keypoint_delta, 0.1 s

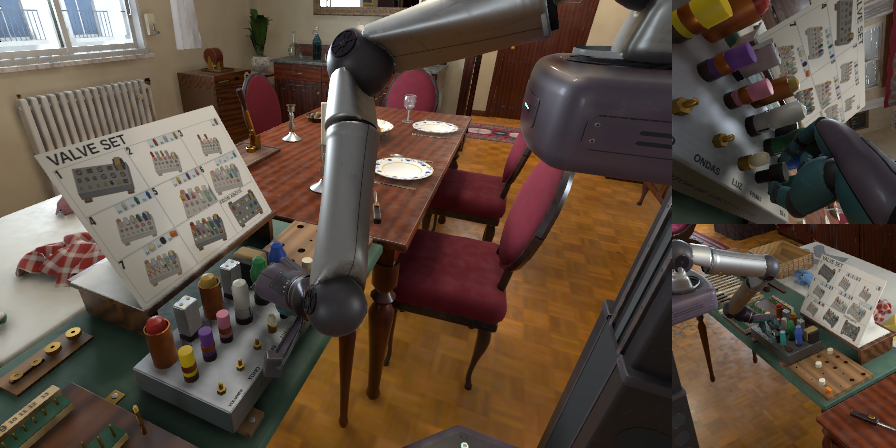R -89 458 526, 4 81 58, -83 -30 47, 14, tips 15 27 124, 15 68 125, 7 44 64, -9 41 57, -22 42 51. Base. Camera 558, 1 49 87, 100 -2 0

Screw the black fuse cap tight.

R543500511430502500413499462t500498500i501501500m500500501r500501500l501499500 B500500500
